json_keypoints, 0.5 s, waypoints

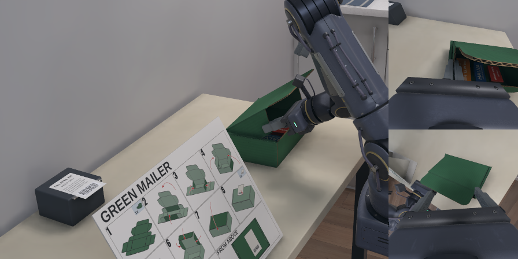R 451 -123 259, 25 50 -83, 57 -77 -29, 105. L 451 56 109, 87 12 -48, 15 -99 3, 2. Base. Camera -305 1340 832, 55 -71 -44, -81 -59 -6
{"right": {"points": [421.2, -183.2, 358.6, 415.2, -75.4, 277.2, 486.2, -171.2, 240.6]}, "left": {"points": [347.3, 42.5, 166.6, 453.1, 45.6, 109.0, 449.9, 67.3, 108.4]}, "base": [0.0, 0.0, 0.000]}

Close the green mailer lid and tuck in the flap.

{"right": {"points": [508.1, -165.5, 287.0, 457.8, -56.7, 224.3, 550.0, -118.5, 167.3]}, "left": {"points": [343.0, 42.0, 154.6, 451.2, 45.9, 101.7, 448.2, 65.7, 101.0]}}
